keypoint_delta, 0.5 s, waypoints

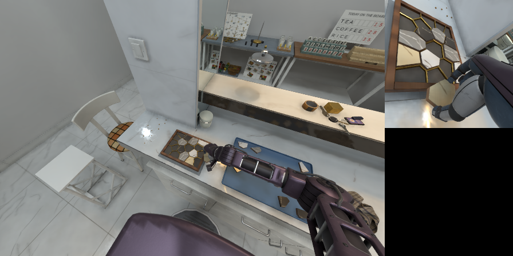R 79 621 297, -1 100 1, -45 -1 89, 29, tips 12 10 104, 12 66 105, 5 37 54, -9 35 48, -18 35 44. Base. Camera 687, 0 79 62, 100 0 0

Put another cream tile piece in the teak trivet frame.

R409510568498500518500500484t500508499i501492499m500500500r500500500l500500500 B500500500
